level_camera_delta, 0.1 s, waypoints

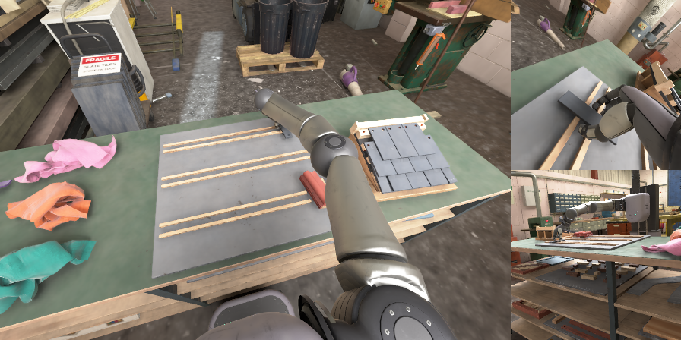R 112 508 605, -5 97 26, 97 -1 24, 23, tips 13 15 104, 12 64 105, 6 37 62, -8 34 55. Base. Head -14 53. Camera 1358, 0 80 61, 100 0 0

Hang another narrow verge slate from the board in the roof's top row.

R500502500500502500499t500500500i500500500m500500499r500500500 B500500500 E503500
